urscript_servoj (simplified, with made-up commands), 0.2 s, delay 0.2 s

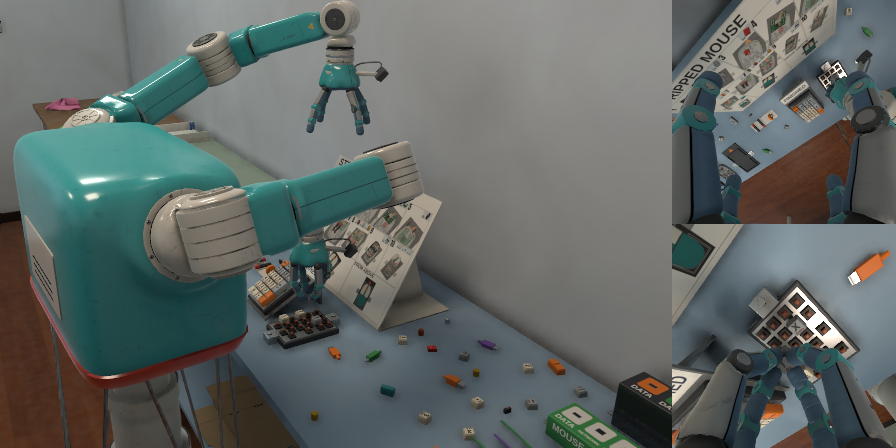R joints 96 15 -96 90 -86 67 98, 378 36 80, 1 -1 -100, -100 9 -1, 10, tips 0 -11 124, 12 0 123, 0 13 124, -12 0 124. L joints 110 39 -72 66 -71 106 -37, 514 128 405, 0 0 -100, 0 -100 0, 126, tips 0 73 123, 73 0 123, 0 -73 123, -73 0 123. Torso joints 441. Base. Camera -262 -961 702, 54 76 -37, 82 -57 1
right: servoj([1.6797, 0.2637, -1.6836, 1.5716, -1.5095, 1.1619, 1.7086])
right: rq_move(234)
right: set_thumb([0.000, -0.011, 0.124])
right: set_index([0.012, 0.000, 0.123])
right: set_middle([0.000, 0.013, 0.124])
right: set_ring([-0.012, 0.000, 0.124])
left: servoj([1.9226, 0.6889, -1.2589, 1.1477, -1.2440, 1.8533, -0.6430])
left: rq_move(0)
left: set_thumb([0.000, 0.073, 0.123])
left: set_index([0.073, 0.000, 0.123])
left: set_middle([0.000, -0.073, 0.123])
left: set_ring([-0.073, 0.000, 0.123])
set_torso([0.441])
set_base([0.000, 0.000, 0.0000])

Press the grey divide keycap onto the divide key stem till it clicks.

right: servoj([1.6726, 0.2658, -1.6896, 1.5717, -1.5177, 1.1541, 1.7061])
right: rq_move(255)
right: set_thumb([0.000, -0.002, 0.119])
right: set_index([0.003, 0.000, 0.118])
right: set_middle([0.000, 0.000, 0.118])
right: set_ring([0.000, 0.000, 0.118])
left: servoj([1.9231, 0.6882, -1.2588, 1.1466, -1.2439, 1.8536, -0.6432])
set_base([0.000, 0.000, 0.0002])
